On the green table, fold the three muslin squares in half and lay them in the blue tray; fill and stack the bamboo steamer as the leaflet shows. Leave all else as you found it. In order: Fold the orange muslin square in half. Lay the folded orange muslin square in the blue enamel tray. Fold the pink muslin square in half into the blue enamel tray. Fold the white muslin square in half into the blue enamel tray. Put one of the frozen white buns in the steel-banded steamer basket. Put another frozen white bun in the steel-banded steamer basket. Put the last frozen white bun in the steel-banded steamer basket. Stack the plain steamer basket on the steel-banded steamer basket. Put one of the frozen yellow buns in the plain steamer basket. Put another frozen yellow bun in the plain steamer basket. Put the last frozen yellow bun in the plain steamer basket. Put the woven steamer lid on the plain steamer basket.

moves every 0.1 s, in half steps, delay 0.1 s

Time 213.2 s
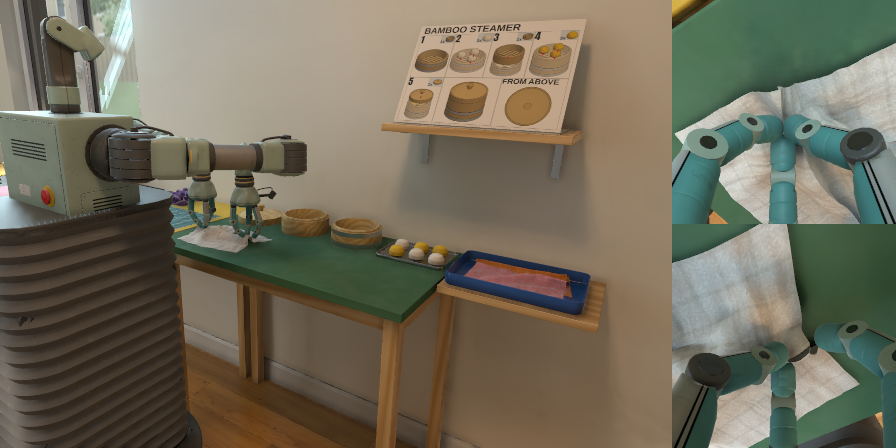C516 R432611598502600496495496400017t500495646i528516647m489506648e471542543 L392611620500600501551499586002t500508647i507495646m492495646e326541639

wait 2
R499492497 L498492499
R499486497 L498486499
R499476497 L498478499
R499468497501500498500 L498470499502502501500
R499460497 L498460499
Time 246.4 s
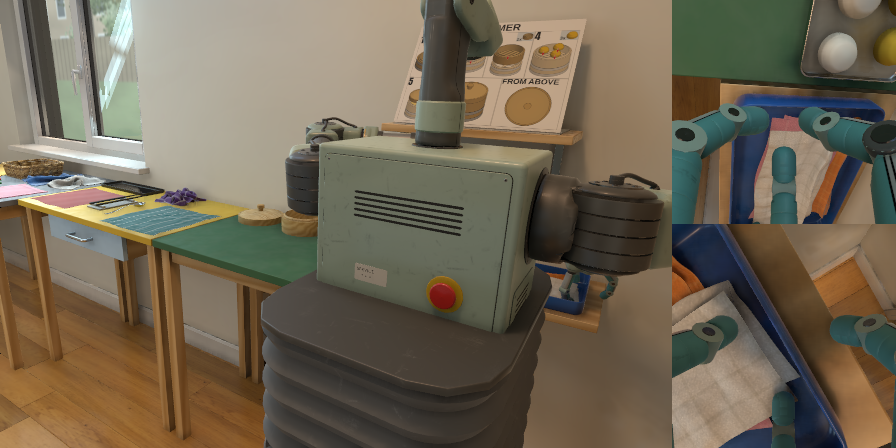C516 R655612506530590531499532405069t500457647i537522647m463521646e665543425 L573587540513597520486482597025t500520647i518490646m482490646e495530531

R511498498m499502500
R509498499
hold
R503498499
hold
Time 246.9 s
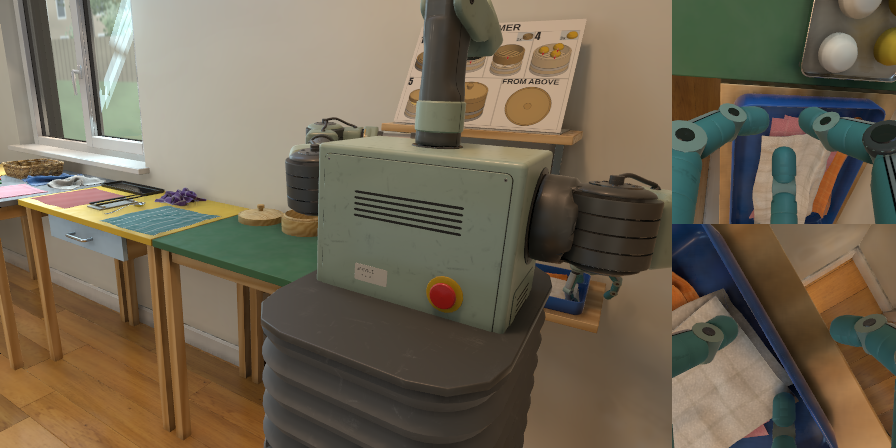C516 R657612506530590531499532405070t500457647i537522647m463522646e665543425 L573587540513597520486482597025t500520647i518490646m482490646e495530531

Rm499501501
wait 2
R501490498t500505500i495497500m504498500
R501480498
R499464497502500501500t500505500m504497500
R497450497501504503500i497498499m503498499
R493442489504514506500t500510498i488493497m512493497
R489442483507528511500t500503499i497498499m503498499
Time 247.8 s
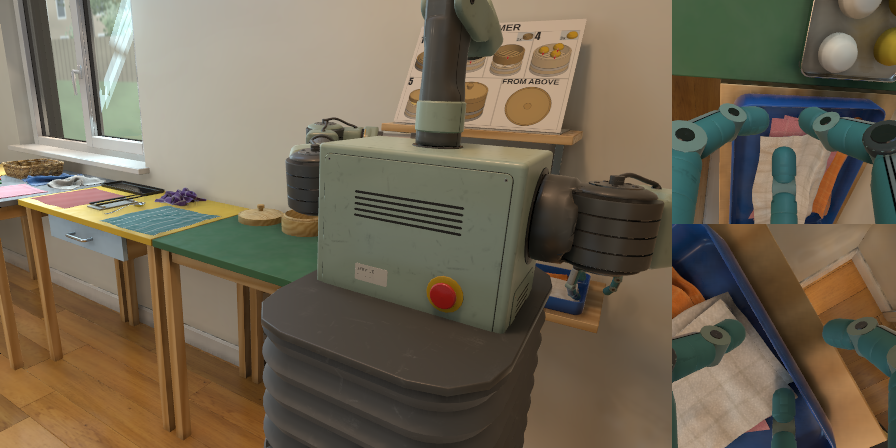C516 R657609506530590531499533406059t500463647i532519647m467519646e666541424 L573587540513597520486482597025t500520647i518490646m482490646e495530531

R487448476510538514500t500499500i502501501m499501501
R488454475511544517500
R488462475511544518500i503502501
R486466472511544518500
R486470472511546518500
